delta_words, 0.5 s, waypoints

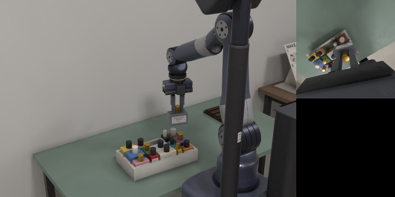R 106 695 1512, 1 100 0, 97 -1 25, 23. Base. Camera 899, -1 39 92, 100 2 0

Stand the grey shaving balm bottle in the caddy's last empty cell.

R left 96 down 38 near 20 ccw 15 close 23 B500500500
